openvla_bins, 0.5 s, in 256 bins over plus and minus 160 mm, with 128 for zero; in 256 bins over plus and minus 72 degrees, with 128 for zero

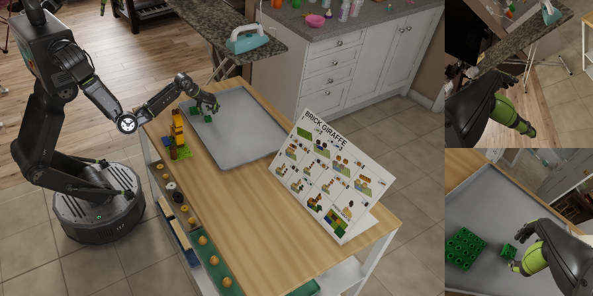R -70 -171 1658, 0 74 68, 95 -21 23, 43, tips 15 18 124, 23 76 125, 7 76 125, -10 40 66, -21 40 59. L -578 -721 1833, 0 73 69, -76 44 -47, 96, tips 15 12 123, 21 -106 124, 4 -106 125, -13 -107 122, -28 -104 102. Base. Camera 1070, 0 -73 -69

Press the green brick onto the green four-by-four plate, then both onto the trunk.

128 144 142 128 128 129 35 128 138 128 128 117 128 128 117 128 128 128 128 128 128 128 128 128 128 128 128 128 255 128 128 128 128 128 128 128 128 128 128 128 128 128 128 128 128 128 128
